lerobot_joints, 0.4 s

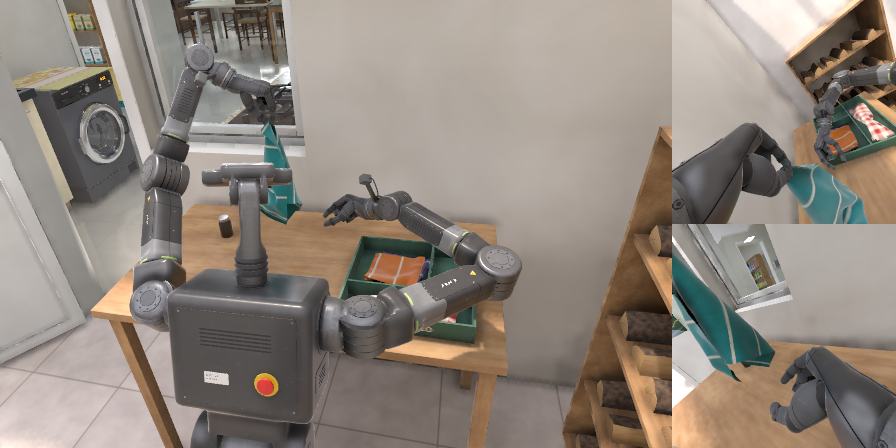R joints 110 57 -80 113 107 -34 57, 537 -52 917, -23 84 -50, 96 26 0, 17, tips 15 24 124, 15 70 125, 7 43 74, -10 40 66, -21 39 59. L joints 141 18 -54 41 117 -101 -31, 560 93 1193, 5 -26 -96, -17 95 -26, 0, tips 14 -42 123, 17 -53 124, 7 -45 63, -10 -43 56, -22 -42 51. Torso joints 91. Base. Camera -551 -347 1605, 82 21 -53, 20 -98 -6
{"right_j1.pos": 109.5, "right_j2.pos": 56.6, "right_j3.pos": -79.6, "right_j4.pos": 112.8, "right_j5.pos": 106.8, "right_j6.pos": -34.1, "right_j7.pos": 57.3, "right_grip.pos": 18, "right_thumb_x.pos": 15.1, "right_thumb_y.pos": 24.1, "right_thumb_z.pos": 123.9, "right_index_x.pos": 14.9, "right_index_y.pos": 69.6, "right_index_z.pos": 125.2, "right_middle_x.pos": 6.5, "right_middle_y.pos": 43.2, "right_middle_z.pos": 74.1, "right_ring_x.pos": -9.7, "right_ring_y.pos": 40.3, "right_ring_z.pos": 65.8, "right_little_x.pos": -21.4, "right_little_y.pos": 39.1, "right_little_z.pos": 59.4, "left_j1.pos": 140.8, "left_j2.pos": 18.2, "left_j3.pos": -54.5, "left_j4.pos": 40.5, "left_j5.pos": 116.6, "left_j6.pos": -101.4, "left_j7.pos": -31.0, "left_grip.pos": 0, "left_thumb_x.pos": 13.9, "left_thumb_y.pos": -42.1, "left_thumb_z.pos": 122.6, "left_index_x.pos": 16.5, "left_index_y.pos": -53.4, "left_index_z.pos": 124.1, "left_middle_x.pos": 6.6, "left_middle_y.pos": -44.8, "left_middle_z.pos": 62.8, "left_ring_x.pos": -10.0, "left_ring_y.pos": -43.2, "left_ring_z.pos": 56.1, "left_little_x.pos": -21.6, "left_little_y.pos": -41.5, "left_little_z.pos": 50.9, "t1.pos": 90.7, "forward.pos": 0.0, "left.pos": 0.0, "turn_left.pos": 0.0}

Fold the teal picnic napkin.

{"right_j1.pos": 111.4, "right_j2.pos": 55.3, "right_j3.pos": -81.8, "right_j4.pos": 114.8, "right_j5.pos": 99.8, "right_j6.pos": -31.3, "right_j7.pos": 66.7, "right_grip.pos": 14, "right_thumb_x.pos": 15.1, "right_thumb_y.pos": 25.1, "right_thumb_z.pos": 123.9, "right_index_x.pos": 14.9, "right_index_y.pos": 68.4, "right_index_z.pos": 125.2, "right_middle_x.pos": 6.5, "right_middle_y.pos": 43.1, "right_middle_z.pos": 74.1, "right_ring_x.pos": -9.7, "right_ring_y.pos": 40.4, "right_ring_z.pos": 65.9, "right_little_x.pos": -20.8, "right_little_y.pos": 38.9, "right_little_z.pos": 59.1, "left_j1.pos": 140.8, "left_j2.pos": 18.2, "left_j3.pos": -54.5, "left_j4.pos": 40.5, "left_j5.pos": 116.6, "left_j6.pos": -101.4, "left_j7.pos": -31.0, "left_grip.pos": 0, "left_thumb_x.pos": 16.7, "left_thumb_y.pos": -50.7, "left_thumb_z.pos": 119.3, "left_index_x.pos": 18.4, "left_index_y.pos": -44.2, "left_index_z.pos": 120.3, "left_middle_x.pos": 6.5, "left_middle_y.pos": -44.8, "left_middle_z.pos": 62.6, "left_ring_x.pos": -10.3, "left_ring_y.pos": -42.7, "left_ring_z.pos": 55.6, "left_little_x.pos": -21.2, "left_little_y.pos": -41.5, "left_little_z.pos": 50.9, "t1.pos": 90.7, "forward.pos": 0.1, "left.pos": 0.0, "turn_left.pos": 0.0}
